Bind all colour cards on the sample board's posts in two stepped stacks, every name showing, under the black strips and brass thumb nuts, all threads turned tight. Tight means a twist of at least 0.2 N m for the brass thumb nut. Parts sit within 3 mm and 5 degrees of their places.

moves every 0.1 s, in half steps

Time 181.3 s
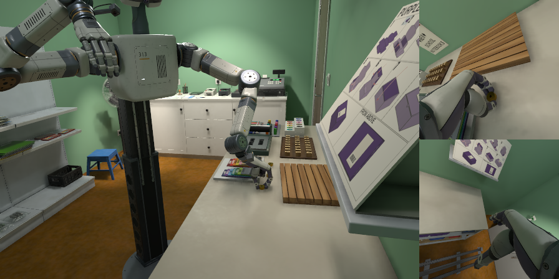C517 R431510442500600500564500423096t515488623i521606624m504606625r487607622l472604602e346506459 L551637515500600500403500475019t515470624i523436625m506436625r490460560l479460554e545536569

L500476500
L501450503500492500500t501491498i500505499m500505499r500499498l500499498e517468506
L495424518500460500500e519464507
L490418541500424500500t501490497m500505498r500499498l500499498e516474515
L481444578500402500500t501489497i499506499m499506498e516496534
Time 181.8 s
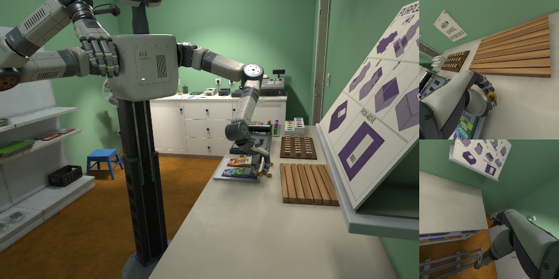C517 R431510442500600500564500423096t515488623i521606624m504606625r487607622l472604602e345506459 L549622520500600499418500443018t515470624i524436625m507436625r490459557l478459552e549530572

L476480604502404501500t501487496i499506498m499506497r499499499l500499499e516512553
L478504598502436501500i499507498r499498499
L486510567502472501500i499508498m500506498
L492514535
L495514511
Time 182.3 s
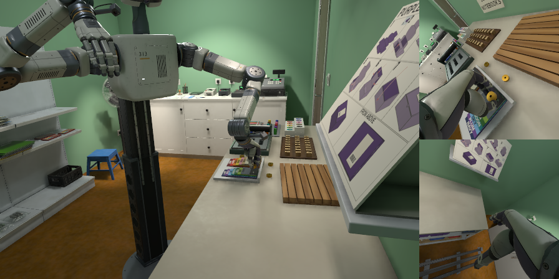C517 R431510442500600500564500423096t515488623i521606624m504606625r487607622l472604602e345506459 L545623538500600499444500417017t515469624i524437625m506437625r490457556l478458551e552532582

L498510499
hold
hold
hold
hold
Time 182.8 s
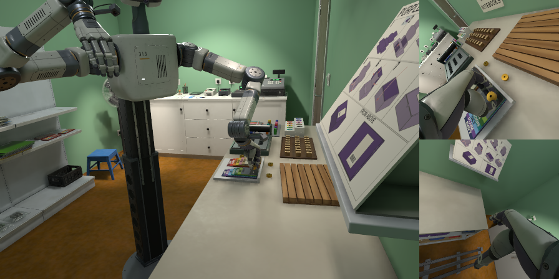C517 R431510442500600500564500423096t515488623i521606624m504606625r487607622l472604602e345506459 L545624538500600500444500417017t515469624i524437625m506437625r490457556l478458551e551533582

hold
hold
L499502494
L498504492
L497506493
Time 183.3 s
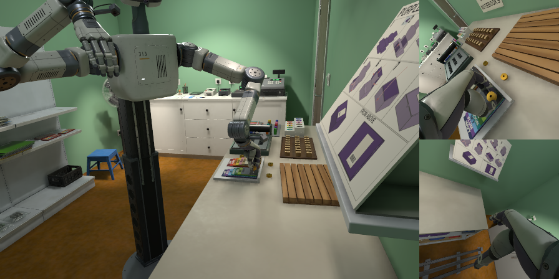C517 R431510442500600500564500423096t515488623i521606624m504606625r487607622l472604602e345506459 L545624536500600500444500417017t515469624i524437625m506437625r490457556l478458551e551534581

L498508499
L500508500
L500506500
L500504500
hold
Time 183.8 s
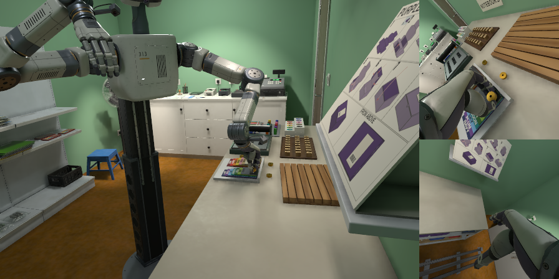C517 R431510442500600500564500423096t515488623i521606624m504606625r487607622l472604602e345506459 L545626536500600500444500417017t515469624i524437625m506437625r490457556l478458551e550535581

Lt502487497
hold
hold
Li498509497
L500500500
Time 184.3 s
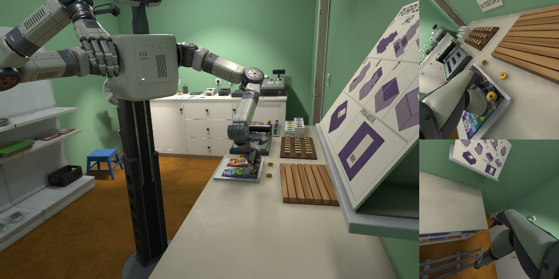C517 R431510442500600500564500423096t515488623i521606624m504606625r487607622l472604602e345506459 L545626536500600500444500417017t516469624i524437625m506437625r490457556l478458551e550535581

L500500500500526500500
L502502501500570500500e512478510
L502500501500606500500
L502500501500618500500e522474547
L502498501498620499500
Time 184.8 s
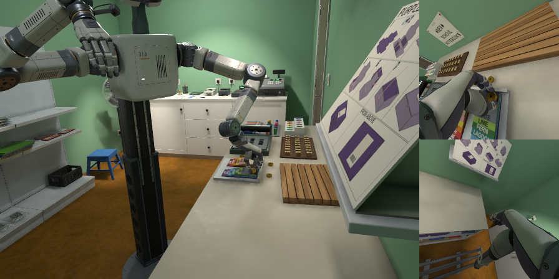C517 R431510442500600500564500423096t515488623i521606624m504606625r487607622l472604602e345506459 L545626536500600500403500476017t516470624i524437625m506438625r490457556l478458551e553530586

L502498501498620499500e521476578
L501498498500622500500e520474591
L501498498499620502500e512478603
L501498498499620502500e507474597
L501498498497620501500e503472585
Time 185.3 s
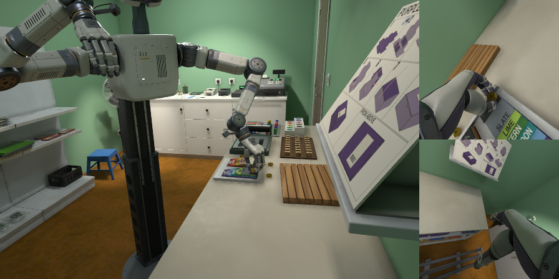C517 R431510442500600500564500423096t515488623i521606624m504606625r487607622l472604602e345506459 L545626536499600501432499574017t516470624i524437625m506438625r490457556l478458551e557524608

L501498498497622501500
L499498497497620501500
L499498497497622501500
L499498497499622502500
L498498496500622500500e506472423
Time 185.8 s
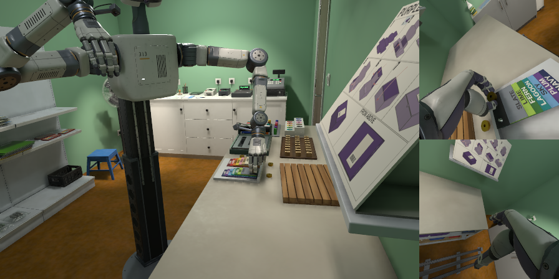C517 R431510442500600500564500423096t515488623i521606624m504606625r487607622l472604602e345506459 L546626536500600500532500595017t517470624i524437625m506438625r490457556l478458551e559513608

L498496496500620500500e500508445
L497498498502620501500t499486496i498507498m501504498e493542462
L498500499502620501500
L498500499502620501500e484538425
L498498499502620501500e480534416
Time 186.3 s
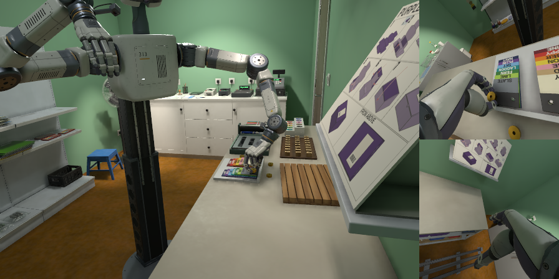C517 R431510442500600500564500423096t515488623i521606624m504606625r487607622l472604602e346506459 L545626536500600500598500518018t516470624i523437625m507437625r490457556l478458551e558519593

L498500499502620501500
L497500501500620500500
L497498501500620500500e474510422
L497500501501622498500
L497500501501620498500e479508448
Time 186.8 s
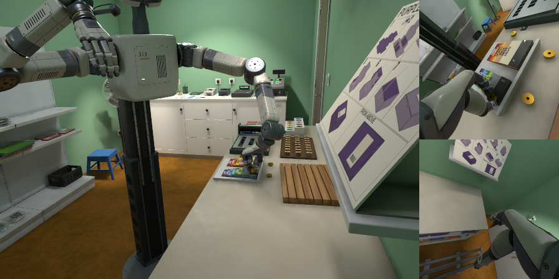C517 R431510442500600500564500423096t515488623i521606624m504606625r487607622l472604602e346506459 L545626536500600500563499422018t516470624i523437625m507437625r490457556l478458551e552523573

L499500502501618498500
L499500502502620501500e490502479
L499500502502620501500e495500490
L500500500500596500500e501504506
L500498500499550497500
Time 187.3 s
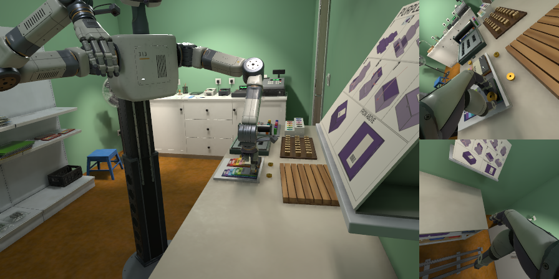C517 R431510442500600500564500423096t515488623i521606624m504606625r487607622l472604602e346506459 L545626536500600500474500403018t516470624i523437625m507437625r490457556l478458551e550523569

hold
L500500500500500500500
hold
hold
L500496500500450500500t500490497i499506498m500504499
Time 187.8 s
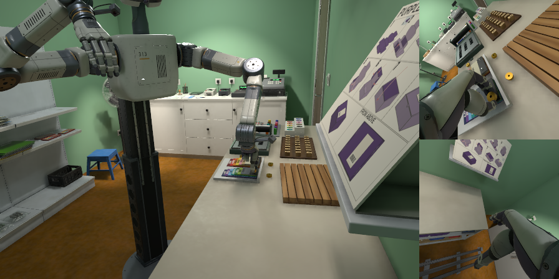C517 R431510442500600500564500423096t515488623i521606624m504606625r487607622l472604602e345506459 L545626536500600500474500403018t516470624i523437625m507437625r490457556l478458551e550523569

L500494500500400500500t500497499i500502499m500501499
L500492500500376500500t500501500i500499500m500499500
L500488500500376500500t501503500i500497500m500497500
L500490500500374500500t501505500i499495500m500495500
L500494500500372500500t501505500i500495500m500495500r500502504l500502504
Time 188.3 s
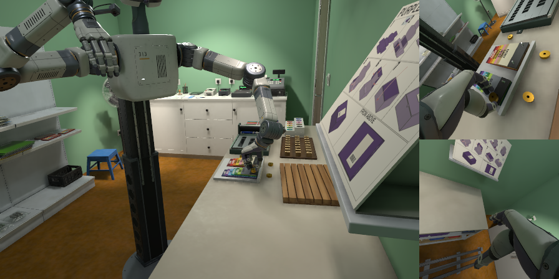C517 R431510442500600500564500423096t515488623i521606624m504606625r487607622l472604602e345506459 L545625536501600501574500432027t516474624i523432625m507433625r490457556l478458551e552529578

L500498500498374499500t500503500i500497500r500501503l500501503
L502500501497374501500r500502507l501502506
L501502503497376501500t499500500r500500504l501500503e519492605
L501502503499374502500r500500504l500500503
L501500503500372500500r500500502l500500502
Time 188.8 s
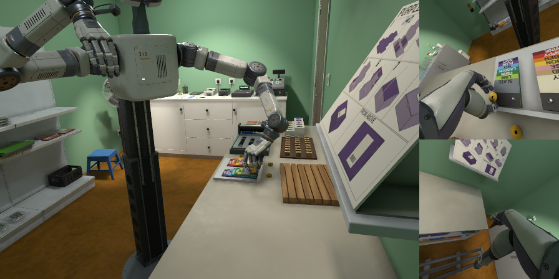C517 R431510442500600500564500423096t515488623i521606624m504606625r487607622l472604602e345506459 L545625536500600501593500536031t515476624i523430625m507430625r490459563l478460557e556528601

L499500502498378499500r500500502
L497498501498398499500
L497500501497418501500r500500501l501500501
L498500499498430499500r500501501e507462519
L500502500498440499500
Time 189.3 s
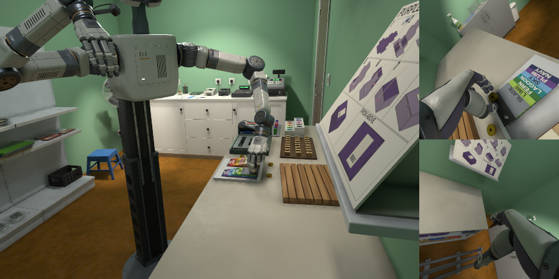C517 R431510442500600500564500423096t515488623i521606624m504606625r487607622l472604602e345506459 L546624536500600501538499592031t515476624i523430625m507430625r490459565l479460559e557522617

L498500499498458499500r500501501l500501501
L496500500500476500500
L493500496499482502500
L498498499499482502500e508454439
L504498500500482500500e505464458
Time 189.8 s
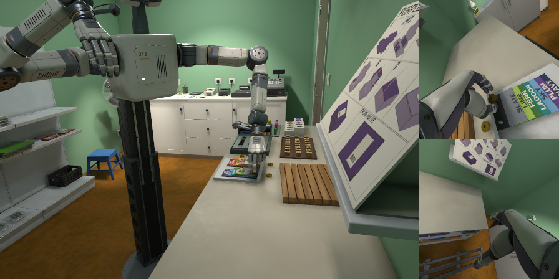C517 R431510442500600500564500423096t515488623i521606624m504606625r487607622l472604602e345506459 L545624536499600499517501599031t515476624i523430625m507430625r490460566l478461560e560511607

L506498502501484498500e501486487
L500502504503484499500e500500500
L501500503500482500500
L499502502500482500500
L500500500500484500500e500496496
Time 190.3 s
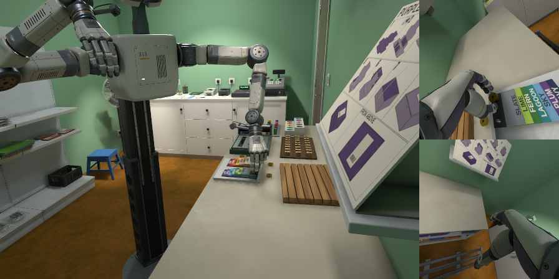C517 R431510442500600500564500423096t515488623i521606624m504606625r487607622l472604602e345506459 L545624536500600500502500600031t515476624i523430625m507430625r490460566l478461560e560508605

L499500497500484500500e500502500
L501500498500482500500
L499500502500482500500
L499500502500482500500e499504497
L498500499500456500500e499514509
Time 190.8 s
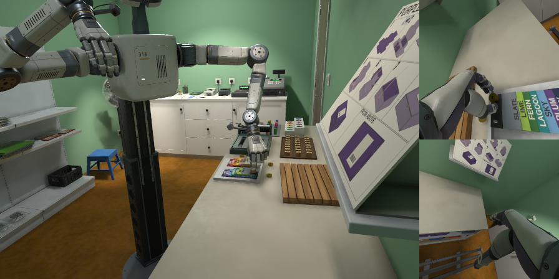C517 R431510442500600500564500423096t515488623i521606624m504606625r487607622l472604602e346506459 L545624536500600500485500599031t515476624i523430625m507430625r490460566l478461560e560509604

L499500497500416500500e494548527
L500502500500386500500e486584536
L501502506502374501500e480596516
L500502504502372501500
L499502502501374498500
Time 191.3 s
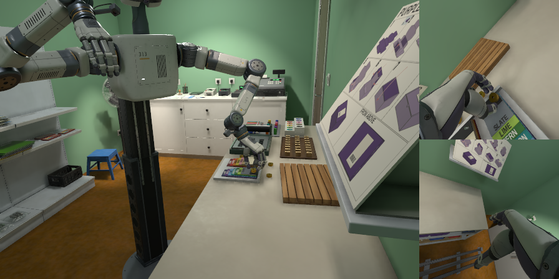C517 R431510442500600500564500423096t515488623i521606624m504606625r487607622l472604602e346506459 L545625537499600500409499541031t515476624i523430625m507430625r490460566l478461560e557526607

L498504499501372498500e476562426
L499506497501370498500
L500508496501372498500e469554430
L499510497501372498500e467552441
L499506497499406497500e474536459
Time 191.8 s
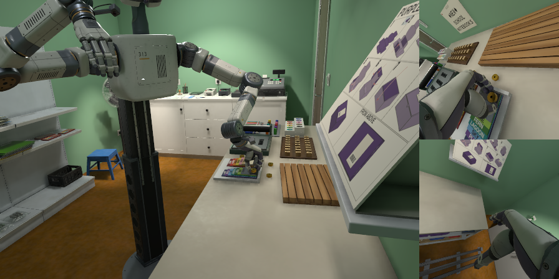C517 R431510442500600500564500423096t515488623i521606624m504606625r487607622l472604602e346506459 L545626536500600500423500436031t515476624i523430625m507430625r490460566l478461560e550540591

L498502499501450498500
L500500500
hold
hold
Lt500495500i501505500m499505500
hold
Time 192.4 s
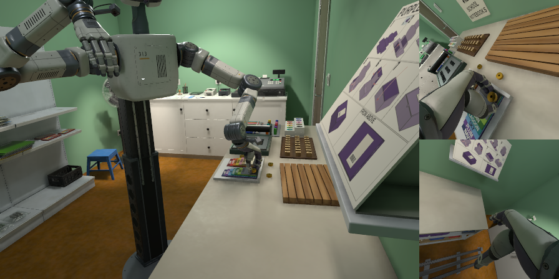C517 R431510442500600500564500423096t515488623i521606624m504606625r487607622l472604602e345506459 L545626537500600500431500428029t515475624i523431625m507431625r490460566l478461560e548543588

Lt500495500i500505500m500505500
Lt500499500i500501500m500501500
Lt501495498i499502499m500501499r500500499l501499499
Lt501491497i499504498m500503498r500500497l501500497
L500500500500512500500t500494498i500502499m500502499l501500497
L502500501500554500500t500495499i500502500r500500497l501500497
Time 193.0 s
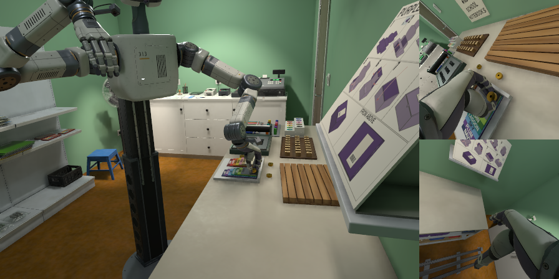C517 R431510442500600500564500423096t515488623i521606624m504606625r487607622l472604602e345506459 L545627536500600500429500430020t515470624i524436625m506436624r490460564l479461558e548543588

L503500499497598501500t500494499i500503500m500502500r500500497l501500497e526464538
L503500502499622502500t500492498i499504499m500503499
L502500504500626500500t500491498m500504499r500500497l500500498e532446561
L503500502500628500500t500489497i499504499r500499497l500500498
L502500501500628500500t499488497m500505498l500499498e525440573
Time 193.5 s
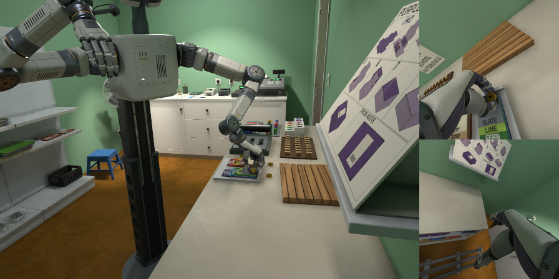C517 R431510442500600500564500423096t515488623i521606624m504606625r487607622l472604602e346506459 L545627536500600500402500520019t516470624i523437625m506437625r490460559l479461554e555532601

L502498501498628499500t499487496i500504499r500499498l500499498
L502500501497626501500r500499498
L504500500499628502500l500499499
L504500498500628500500i499504499r500499499l500499499
L502500497498628499500t499489497r499499499
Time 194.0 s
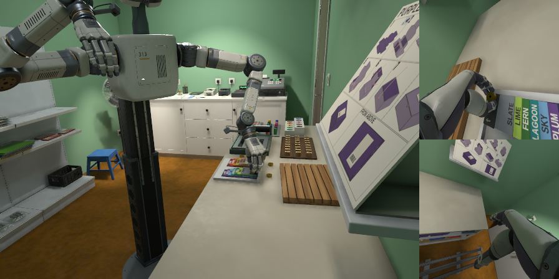C517 R431510442500600500564500423096t515488623i521606624m504606625r487607622l472604602e346506459 L545627536500600501476499597018t516469624i524437625m506436624r490459557l478459552e558518613

L503498495497628501500
L503498495499626502500e506474428
L502498494499628502500e499508442
L500498496502628501500t499487496r500499499l500499500e492542457
L502500497503626499500m500503499
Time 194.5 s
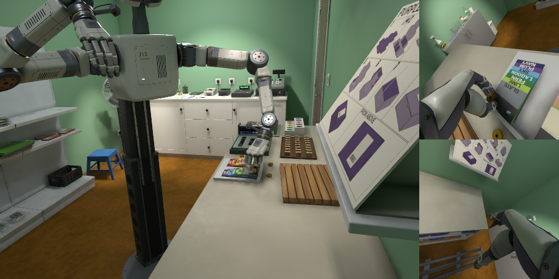C517 R431510442500600500564500423096t515488623i521606624m504606625r487607622l472604602e346507459 L545627536500600499577501564018t516471624i523438625m506437624r490458556l478459551e559516601

L502500497503626499500t499486496
L499500494500628500500t499488497e478532408
L498500496500626500500m500505498
L498500496500626500500
L498498496503628499500e469512418
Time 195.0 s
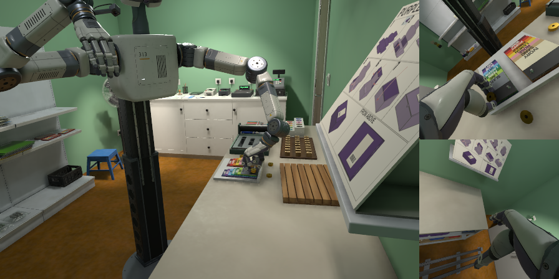C517 R431510442500600500564500423096t515488623i521606624m504606625r487607622l472604602e346507459 L546627536500600499592500460018t515470624i523437625m506436624r490457556l478458551e554523579

L495500497503626499500
L497500498503628499500e476506452
L496500500500626500500
L496500500500628500500e493498481
L496500500500616500500e499498494
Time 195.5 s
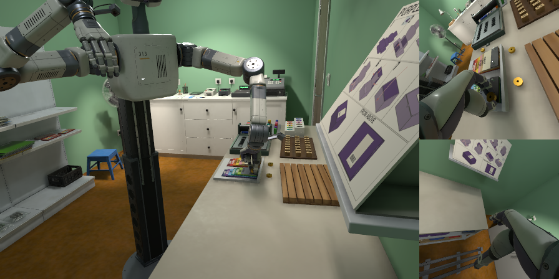C517 R431510441500600500564500423096t515488623i521606624m504606625r487607622l472604602e345506459 L545627536500600499505499400018t515470624i523437625m507437624r490457556l478458551e550523568

L496500500501574498500
L497500501501528498500
hold
hold
L497496501500450500500t499491498i500502499m500503499
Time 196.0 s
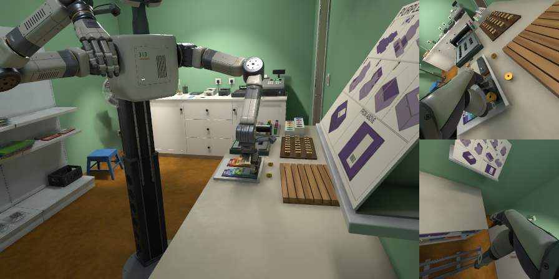C517 R431510441500600500564500423096t515488623i521606624m504606625r487607622l472604602e346507459 L545627536501600500472500404018t515470624i523437625m507436624r490457556l478458551e550523568

L497494501500400500500t500498500i500501500m500501500
L497492501499374502500t500502500i500499500m500499500
L497490501499374502500t501503500i500497500m500497500
L500492500500374500500t501504500i500496500m500496500
L500496500500376500500m500498500
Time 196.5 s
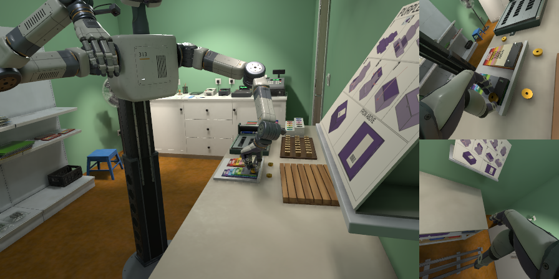C517 R431510442500600500564500423096t515488623i521606624m504606625r487607622l472604602e346507459 L545625536500600501566500425025t515473624i524434625m507433625r490457556l478458551e552528577

L501498498498376499500i500497500m500499500r500501504l501502502
L503500499498376499500t500501500m500499500l500501503
L502500501497372501500r500502507l501502505e520492603
L501500503497374501500i500499500l500501503
L501500503498372499500r500500504
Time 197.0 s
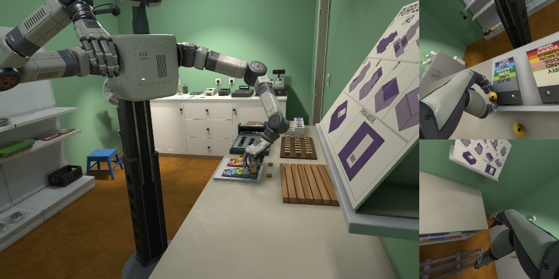C517 R431510442500600500564500423096t515488623i521606624m504606625r487607622l472604602e345506459 L545625536500600501597500526029t515475624i524431625m507431625r490459562l478460556e556527601

L499500502498378499500r500500502l500500502
L497498501497398501500r500500502
L497500501497420501500m500499500
L498500499498432499500r500500502l501500502
L499502497500440500500
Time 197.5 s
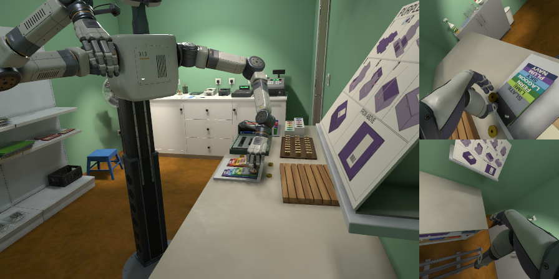C517 R431510442500600500564500423096t515488623i521606624m504606625r487607622l472604602e345506459 L546625536500600501544499590030t515475624i524431625m507431625r490459565l478460558e557521616

L498500499500456500500
L497500498500474500500l500501501
L497500498500482500500
L500500500500482500500
L503498499498482499500e504472464
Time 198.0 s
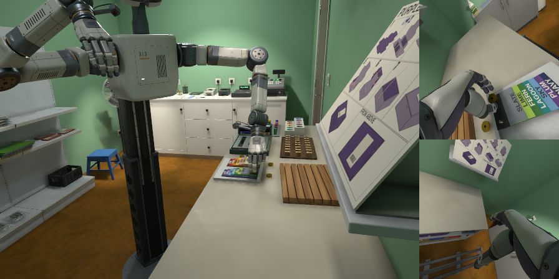C517 R431510442500600500564500423096t515488623i521606624m504606625r487607622l472604602e346506459 L545625536499600500520500598030t515475624i524431625m507430625r490459566l478461560e560510605

L503498502500482500500e500494496
L500502504502484501500
L501500503500484500500e500500500
L500500500500482500500
L500500500500482500500e500500500
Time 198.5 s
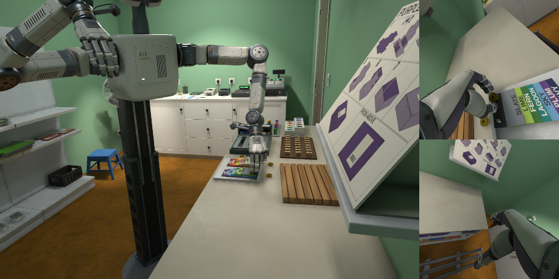C517 R431510442500600500564500423096t515488623i521606624m504606625r487607622l472604602e346506459 L545625536499600500503500600030t515475624i524431625m507430625r490459566l478461560e560509605

L499500497500482500500
L500500500500482500500e500502500
L499500502500482500500
L500500500500478500500e500502500
L499500497500446500500e497526512
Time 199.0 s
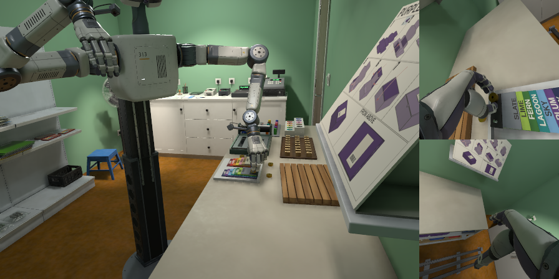C517 R431510442500600500564500423096t515488623i521606624m504606625r487607622l472604602e346507459 L545625536499600500486500599030t515475624i524431625m507430625r490459566l478461560e560509604

L499500497500404500500e492560528
L500502504502378501500e484590532
L500500507502374501500
L500502504501372498500
L498504499501374498500e480564428
